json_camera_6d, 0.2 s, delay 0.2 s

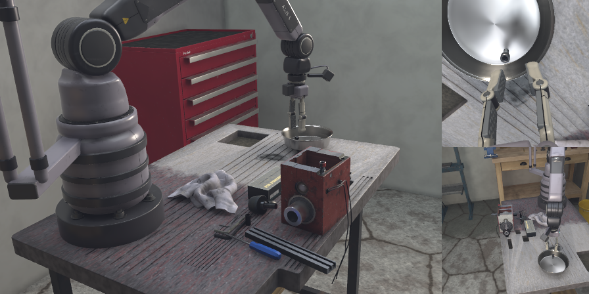R 194 -58 1196, 5 94 34, 50 27 -82, 24. Camera 441, -6 -94 -34
{"arm": {"position": [0.194, -0.058, 1.196], "rotation": [0.865, -0.216, 0.454, 0.500, 0.273, -0.822], "gripper": 0.024}}

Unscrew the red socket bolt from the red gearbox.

{"arm": {"position": [0.189, -0.059, 1.109], "rotation": [0.983, 0.015, -0.185, -0.179, 0.345, -0.922], "gripper": 0.024}}
